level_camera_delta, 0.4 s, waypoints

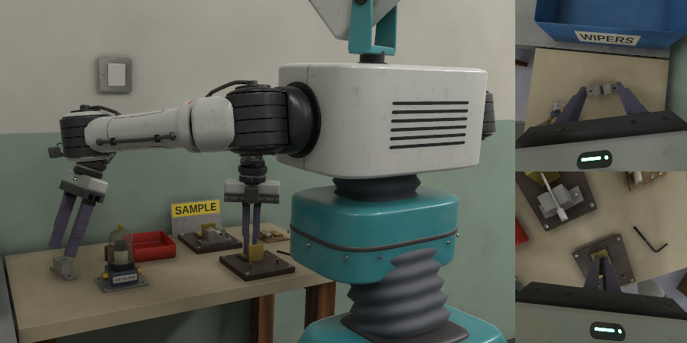R -7 411 1212, -1 100 0, 100 1 -3, 9. L -423 383 1113, -27 93 -26, -68 0 73, 72. Base. Camera 1249, 0 18 98, 100 -2 0

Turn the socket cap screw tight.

R500500500500599499492 L500500500 B500500500
